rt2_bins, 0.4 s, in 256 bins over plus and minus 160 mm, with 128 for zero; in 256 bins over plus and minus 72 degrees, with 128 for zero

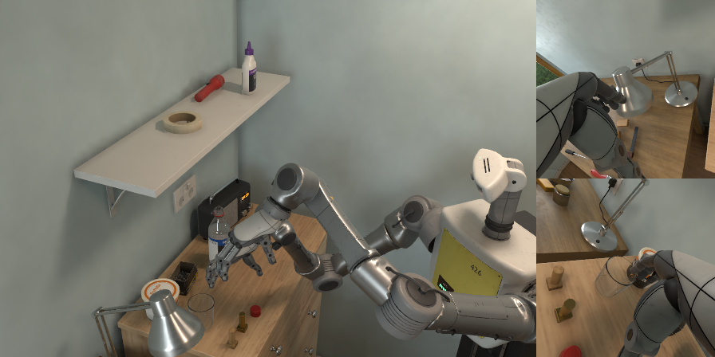R 624 -385 138, 0 1 -100, 99 -10 0, 104, tips 7 -25 126, 25 128 125, 6 128 126, -12 129 121. L 688 -121 421, 0 0 -100, -100 0 0, 104, tips 9 10 133, 25 -112 135, 7 -113 135, -11 -113 131. Camera 1028 794 1211, -34 -80 -50, -92 38 2

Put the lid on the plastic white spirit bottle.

0 91 142 102 128 128 136 0 128 128 128 128 128 128 128 128 128 128 128 128 128 128 128 128 128 128 0 128 128 128 128 128 128 128 128 128 128 128 128
